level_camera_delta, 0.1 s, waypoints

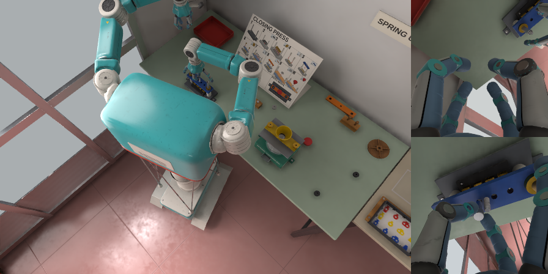R -108 1145 837, 1 100 3, -40 3 -92, 8, tips 0 -11 123, 79 0 120, 0 11 123, -77 0 121. L -158 954 1001, 0 100 0, 69 0 -72, 32, tips 0 23 123, 23 0 123, 0 -22 123, -23 0 123. Base. Camera 1258, -5 92 39, 100 6 0

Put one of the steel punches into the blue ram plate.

R500500501500500500492t500506497i500500500m500491495r500500500 L500500500499500499499t500500501i500500500m500500500r500500500 B500500499
